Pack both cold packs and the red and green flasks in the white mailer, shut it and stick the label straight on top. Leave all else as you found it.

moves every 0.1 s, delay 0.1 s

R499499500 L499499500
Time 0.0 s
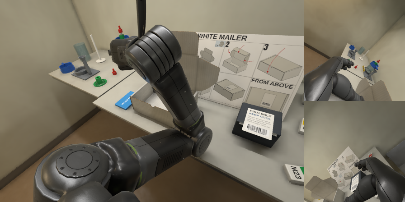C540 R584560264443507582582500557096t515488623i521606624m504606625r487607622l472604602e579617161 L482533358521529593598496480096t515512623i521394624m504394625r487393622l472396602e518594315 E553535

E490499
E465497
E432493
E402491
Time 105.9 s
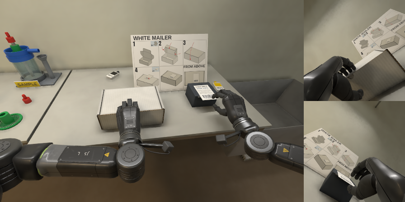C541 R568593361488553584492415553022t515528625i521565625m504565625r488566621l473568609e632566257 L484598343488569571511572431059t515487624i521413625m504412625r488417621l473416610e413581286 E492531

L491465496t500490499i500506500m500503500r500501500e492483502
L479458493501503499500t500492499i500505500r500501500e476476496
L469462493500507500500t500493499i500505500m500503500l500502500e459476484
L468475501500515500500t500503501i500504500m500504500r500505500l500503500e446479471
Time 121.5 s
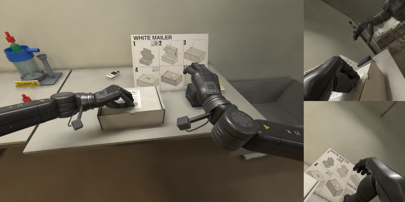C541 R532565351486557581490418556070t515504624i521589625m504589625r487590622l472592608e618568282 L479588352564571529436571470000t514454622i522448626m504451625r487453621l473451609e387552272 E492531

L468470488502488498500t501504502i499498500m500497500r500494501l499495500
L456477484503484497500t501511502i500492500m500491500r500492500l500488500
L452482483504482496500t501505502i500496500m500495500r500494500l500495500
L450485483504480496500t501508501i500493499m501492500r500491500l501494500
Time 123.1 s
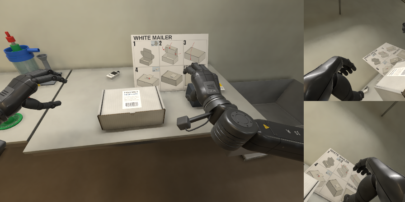C541 R532565351486557581490418556070t515504624i521589625m504589625r487590622l472592608e619568283 L428566337535558574475582448059t514491625i521416626m504416625r487416621l472413610e364563222 E492531

L500499499
hold
hold
hold
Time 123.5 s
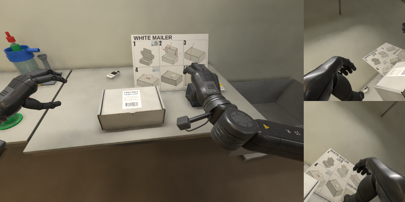C541 R532565351486557581490418556070t515504624i521589625m504589625r487590622l472592608e619568283 L428566337535558574475582448060t514491625i521416626m504416625r487416621l472413610e364563222 E492531

hold
hold
hold
hold
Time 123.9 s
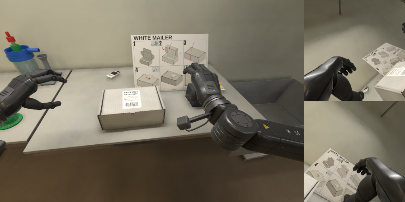C541 R532565351486557581490418556070t515504624i521589625m504589625r487590622l472592608e619568283 L428566337535558574475582448060t514491625i521416626m504416625r487416621l472413610e364563222 E492531

done
